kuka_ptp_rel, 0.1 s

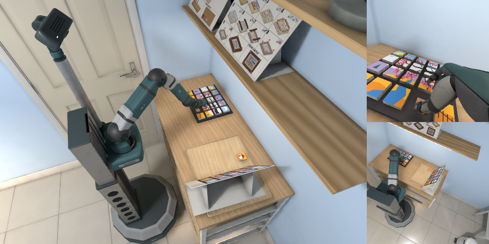R joints -22 52 101 -17 39, 634 273 63, 6 44 -90, 99 -14 0, 37, tips 15 11 125, 15 83 126, 6 43 74. Torso joints 677. Base. Camera 178 -784 1227, 19 62 -76, 93 -35 -6

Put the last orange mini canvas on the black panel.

PTP_REL {A1 2.52, A2 -0.68, A3 0.54, A4 1.23, A5 -3.11}
GRIP(37.0)
